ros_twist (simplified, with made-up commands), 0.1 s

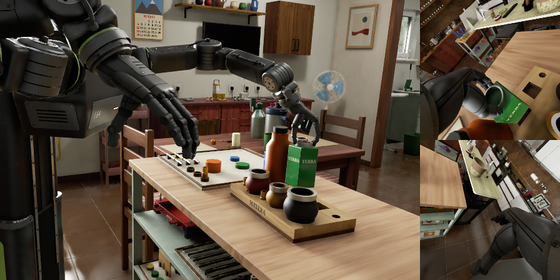R 355 -423 313, 2 1 -100, 98 -18 1, 81, tips 13 -17 100, 17 91 103, 3 95 102, -10 96 99, -24 93 81. L 639 202 202, -4 -12 -99, -97 -24 7, 42, tips 13 -11 105, 20 -66 105, 5 -66 105, -9 -35 47, -19 -35 42. Base. Camera 479 -873 426, -11 97 -21, 99 12 4

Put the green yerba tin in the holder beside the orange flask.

right_twist: {linear: {x: 0.000, y: 0.000, z: 0.000}, angular: {x: 0.00, y: 0.00, z: 0.00}}
right_gripper: {position: 0.081}
right_thumb: {thumb_x: 0.000, thumb_y: 0.000, thumb_z: 0.000}
right_index: {index_x: 0.000, index_y: 0.000, index_z: 0.000}
right_middle: {middle_x: 0.000, middle_y: 0.000, middle_z: 0.000}
right_ring: {ring_x: 0.000, ring_y: 0.000, ring_z: 0.000}
right_little: {little_x: -0.001, little_y: -0.004, little_z: 0.016}
left_twist: {linear: {x: 0.000, y: 0.005, z: -0.015}, angular: {x: 0.00, y: 0.00, z: 0.00}}
left_gripper: {position: 0.028}
left_thumb: {thumb_x: 0.000, thumb_y: 0.000, thumb_z: 0.000}
left_index: {index_x: 0.000, index_y: 0.000, index_z: 0.000}
left_middle: {middle_x: 0.000, middle_y: 0.000, middle_z: 0.000}
left_ring: {ring_x: 0.000, ring_y: 0.000, ring_z: 0.000}
left_little: {little_x: 0.000, little_y: 0.000, little_z: 0.000}
cmd_vel: {linear: {x: 0.000, y: 0.000}, angular: {z: 0.00}}
